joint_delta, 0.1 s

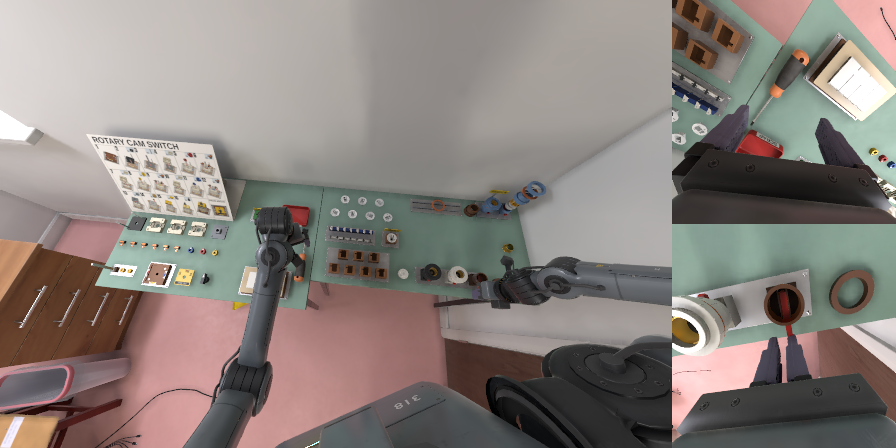R joints 27 101 -95 121 -23 -20 -57, 123 -490 44, 0 0 -100, -44 -90 0, 13. L joints 15 -4 -29 96 11 -111 19, 461 46 126, 0 0 -100, 0 100 0, 94. Torso joints 592. Base. Camera 215 -19 821, 37 -13 -92, -33 -94 0

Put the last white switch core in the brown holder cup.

R507495514488478511506500 B500500500
